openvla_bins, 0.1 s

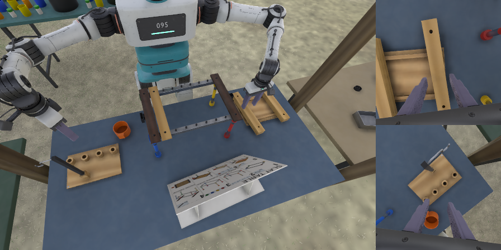R -449 32 665, -3 50 87, -84 -48 25, 46. L 333 -111 963, -3 51 86, -93 29 -20, 56. Base. Camera 854, 3 -50 -86

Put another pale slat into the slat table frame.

128 128 128 128 128 128 92 128 132 135 128 128 128 111 128 128 128
